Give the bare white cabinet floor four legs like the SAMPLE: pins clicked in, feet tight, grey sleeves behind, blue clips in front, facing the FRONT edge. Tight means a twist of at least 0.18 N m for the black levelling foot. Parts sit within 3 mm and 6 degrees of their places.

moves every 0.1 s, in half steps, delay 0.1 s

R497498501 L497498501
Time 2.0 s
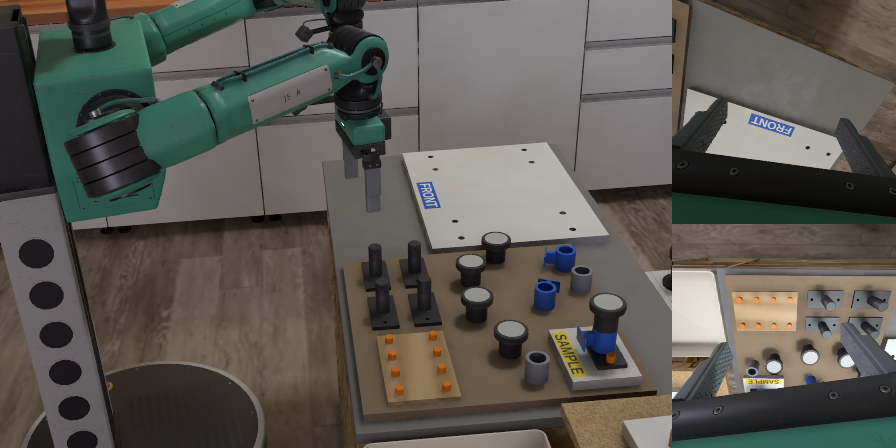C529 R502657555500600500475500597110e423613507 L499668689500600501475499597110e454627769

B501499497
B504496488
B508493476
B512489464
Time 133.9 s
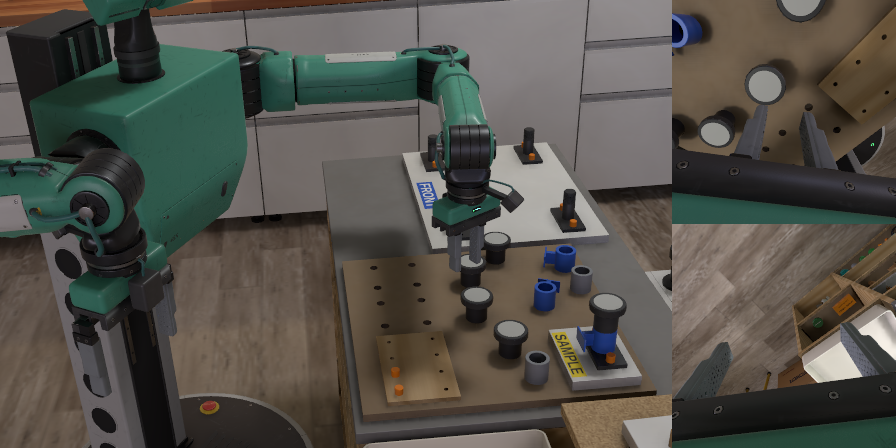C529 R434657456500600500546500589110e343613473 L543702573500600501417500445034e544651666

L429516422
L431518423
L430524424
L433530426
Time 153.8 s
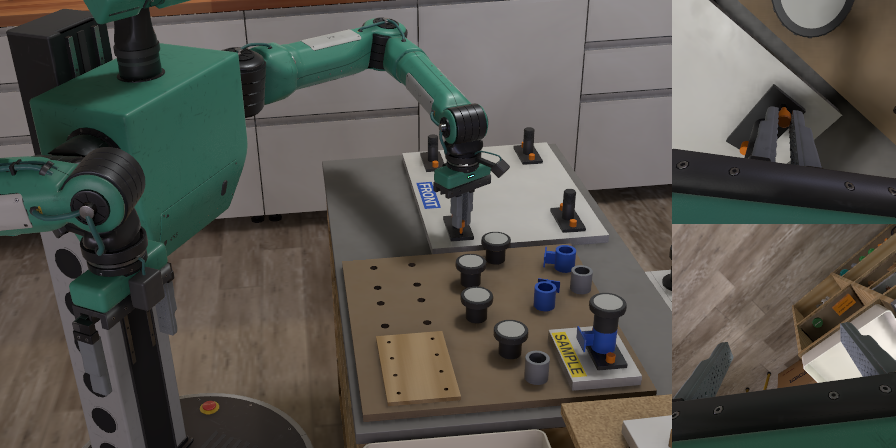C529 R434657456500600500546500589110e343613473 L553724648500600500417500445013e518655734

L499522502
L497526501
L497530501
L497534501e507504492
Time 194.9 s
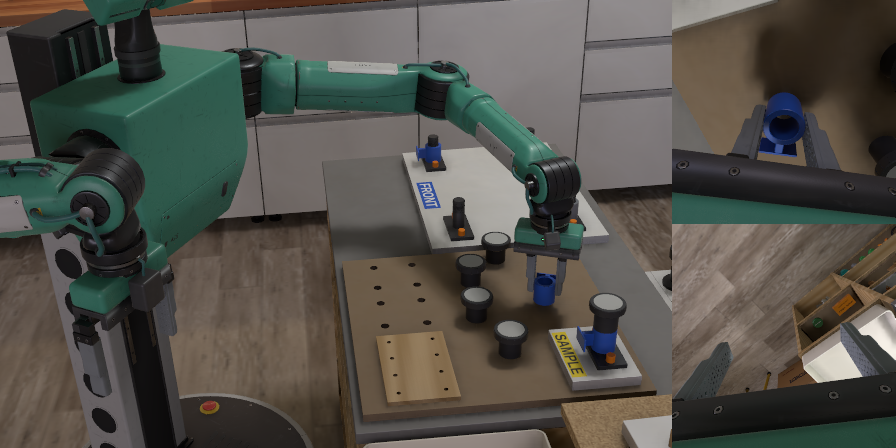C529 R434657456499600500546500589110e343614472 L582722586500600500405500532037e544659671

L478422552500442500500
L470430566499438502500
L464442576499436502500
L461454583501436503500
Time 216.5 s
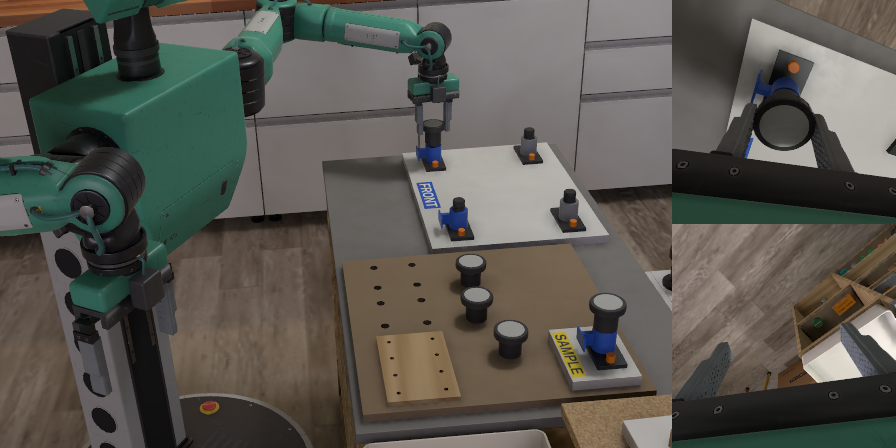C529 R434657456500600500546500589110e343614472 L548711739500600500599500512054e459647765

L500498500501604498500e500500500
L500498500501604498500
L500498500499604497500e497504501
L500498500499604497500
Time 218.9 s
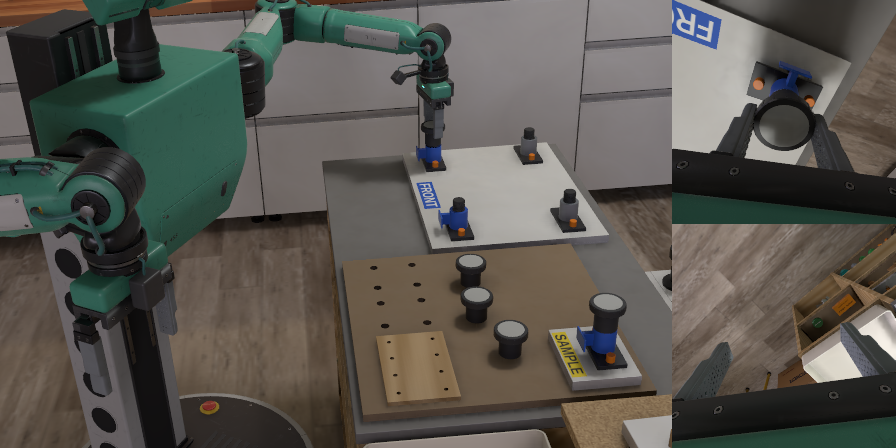C529 R434657456499600500546500589110e344614472 L548711740500600500486500599054e459647765

L497500498500522500500
hold
hold
L497498501500500500500
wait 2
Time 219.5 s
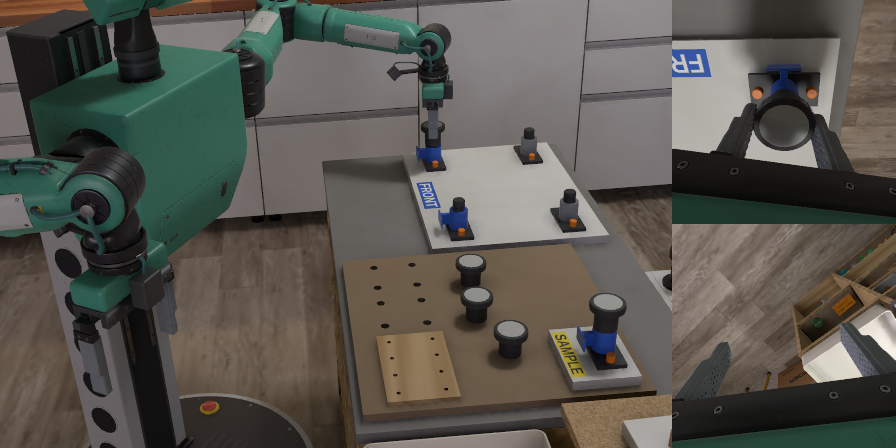C529 R434657456499600500546500589110e344614472 L548711740500600500513500599054e459646765

hold
L497498501500492500514
L496500500500482500500
L496500500500472500500
L497500498500460500500
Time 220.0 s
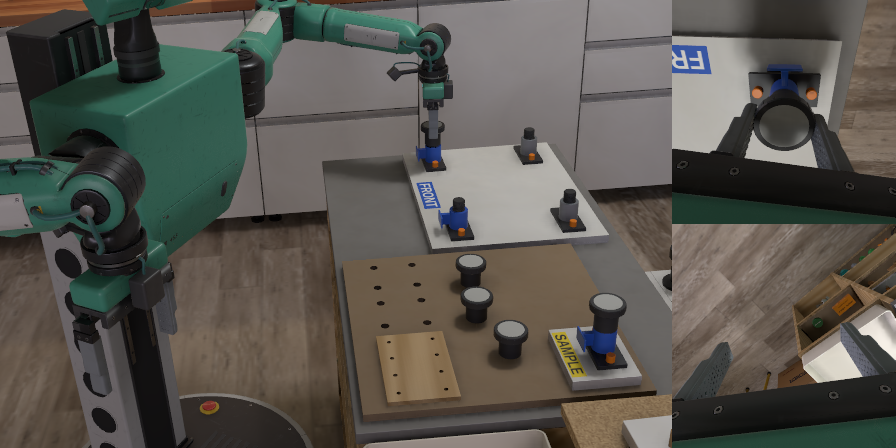C529 R434657456499600500546500589110e344614472 L548711740501600500507500600054e459646765

L497500498499432502500e500500500
L497500498499406502500
L498498499500394500500e502506501
L497496501500394500500
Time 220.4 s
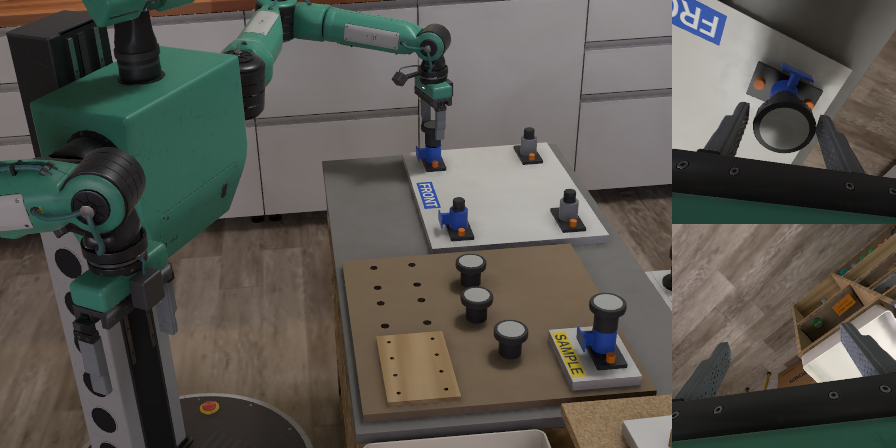C529 R434657456499600500546500589110e344614473 L548712739500600500459500591068e459646765

L497498501500394500500
L497500501500392500500e500502500
L500498500500394500500
L500498500498394499500
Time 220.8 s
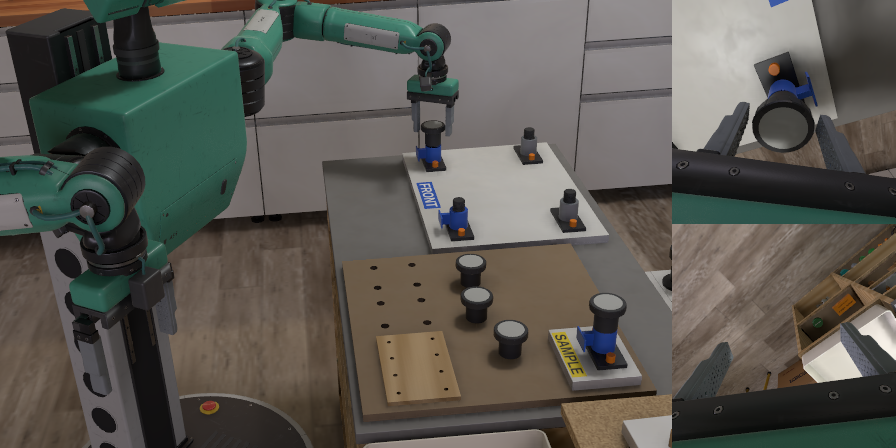C529 R434657456500600500546500589110e343614472 L547712739500600500406500534068e459646765

L498498499498392499500e500502500
L497498501500392500500
L497498501500394500500
L497498501500394500500e500500500
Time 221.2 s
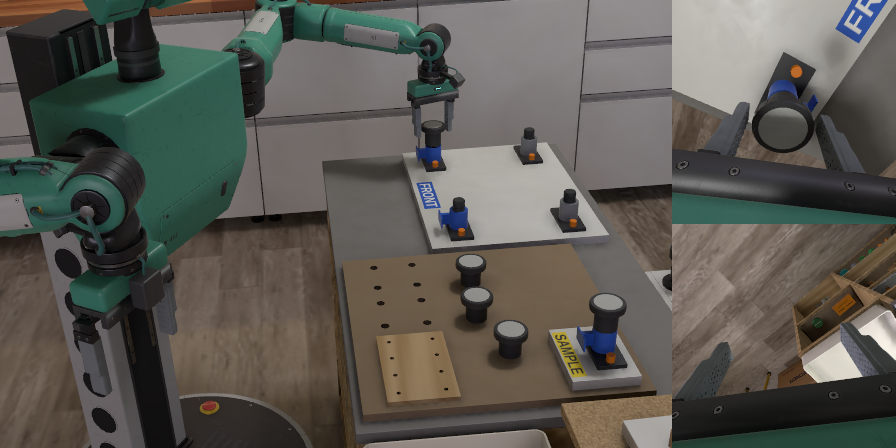C529 R434657456499600500546500589110e344614472 L548712739500600500411500455068e459646765

L497498501500392500500
L499498502500394500500e500500500
L497498501500394500500
L498498499500392500500e500502500
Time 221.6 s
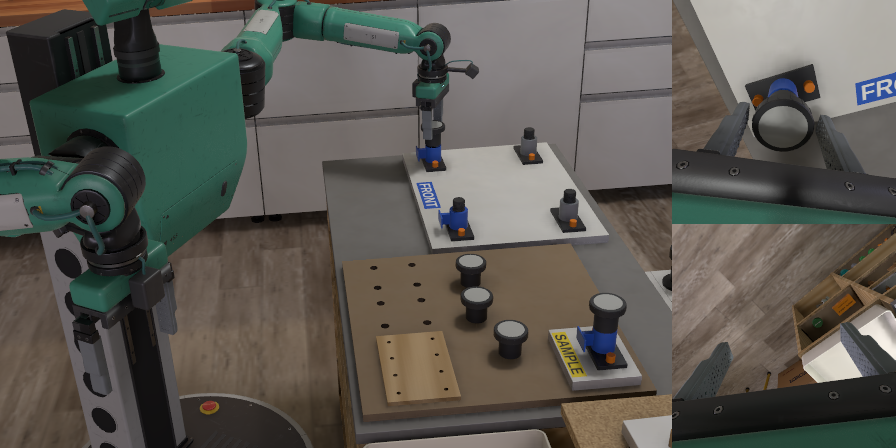C529 R434657456499600500546500589110e344614472 L548711739500600500470500405068e459645765

L498498499500392500500
L500498500500394500500e502506501
L497498501500394500500
L497500501500394500500
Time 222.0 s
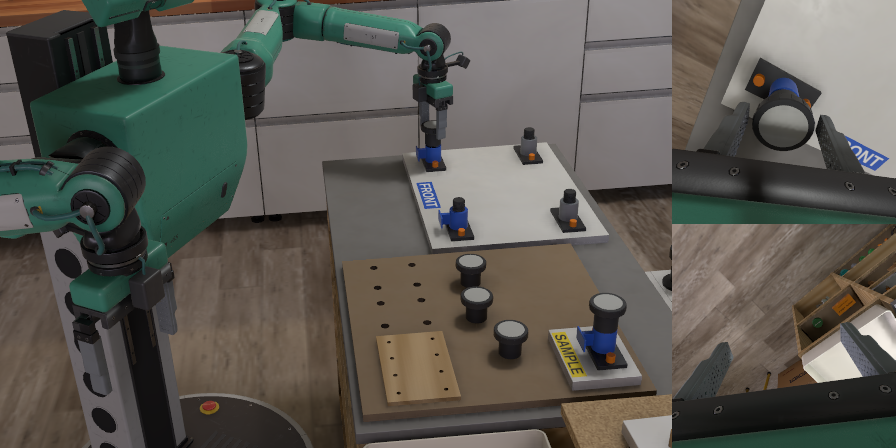C529 R434657456499600500546500589110e344614472 L548711739500600500548500412068e459646765

L497500501500394500500e503500499
L500496500500392500500
L498498499500392500500e500500500
L497498501500394500500
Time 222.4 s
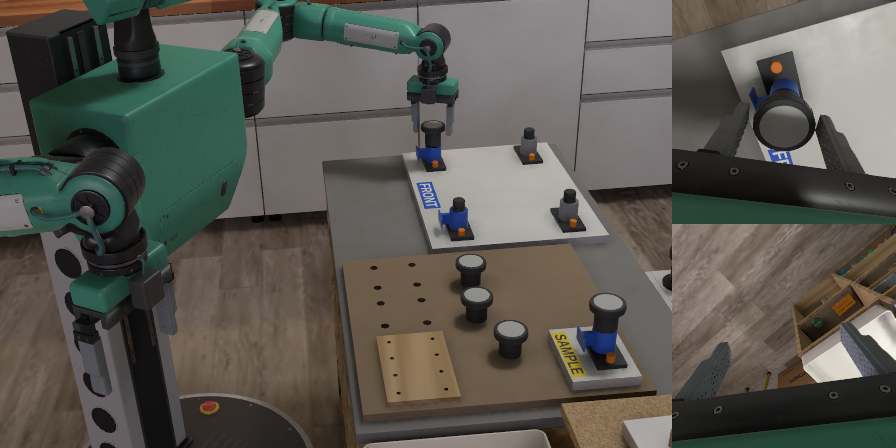C529 R434657456499600500546500589110e344614472 L548711739500600500597500474068e459645765

L499498502500394500500e500500500
L500498500500394500500
L498498499498392499500e500502500
L497498501498400499500
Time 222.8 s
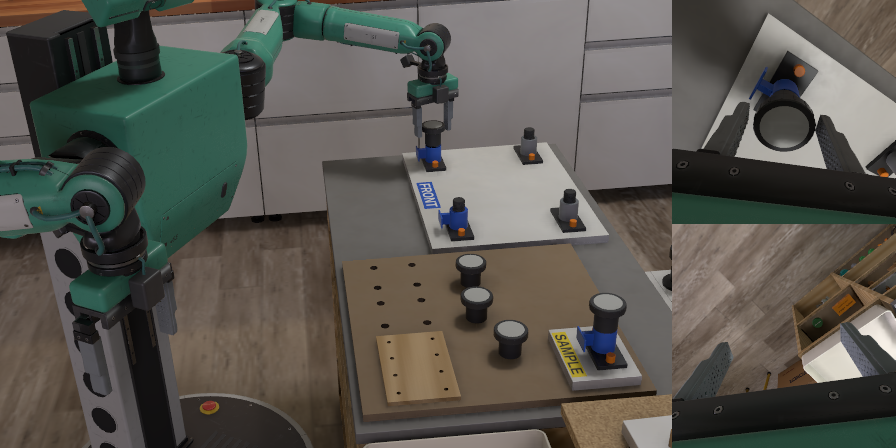C529 R434657456499600500546500589110e344614473 L548711739500600500586500551068e459645765

L497498501500438500500
L498498499500478500500
hold
hold
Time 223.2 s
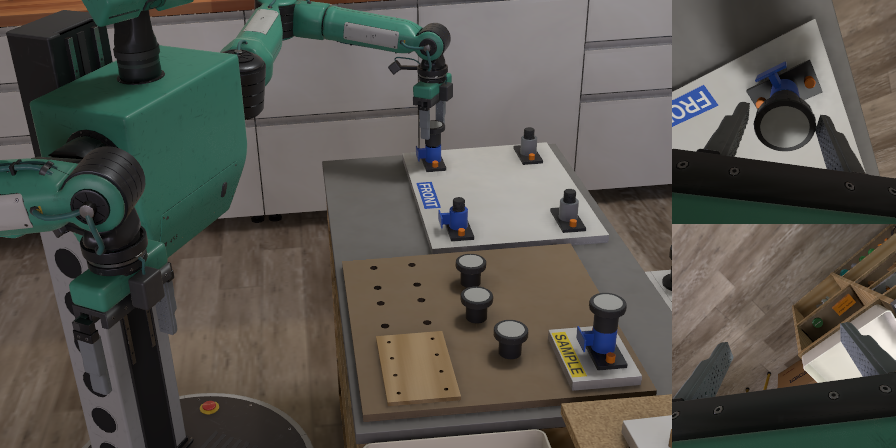C529 R434657456499600500546500589110e344614472 L548711739500600500552500585068e459645765

L497498501500500500475
hold
hold
hold
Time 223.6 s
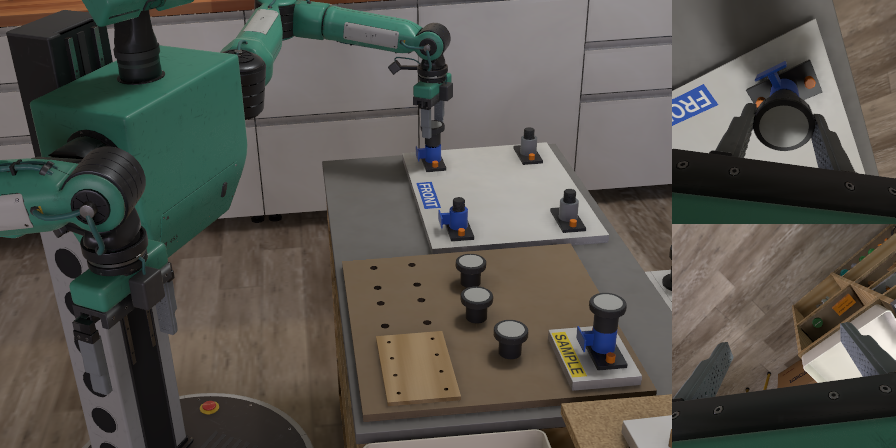C529 R434657456499600500546500589110e344614472 L548711739500600500552500585055e458645765

L498500499500508500500
L498500499500544500500e502508501
L498500499500582500500
L497500501500600500500
